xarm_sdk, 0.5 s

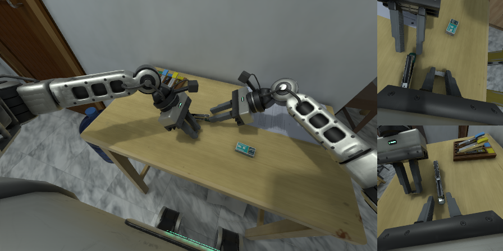R 468 46 30, -11 81 -57, 99 14 1, 30. L 388 89 24, 1 -61 -80, -100 -2 1, 25. Base. Head 18 52. Camera 111 22 420, 58 18 -79, 30 -95 0
right.set_servo_cartesian([468.0, 46.0, 29.6, 179.3, -54.9, 98.8])
right.set_gripper_position(231)
left.set_servo_cartesian([388.4, 89.2, 24.0, 179.2, -37.3, -88.1])
left.set_gripper_position(189)
base.move(0.0, 0.0, 0.0)
head.move(17.5, 52.3)

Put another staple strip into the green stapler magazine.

right.set_servo_cartesian([453.2, 48.1, 83.6, 150.2, -39.8, 140.7])
left.set_servo_cartesian([401.6, 99.3, 57.8, 146.5, -34.9, -55.3])
left.set_gripper_position(177)
base.move(-0.1, 0.0, 0.0)
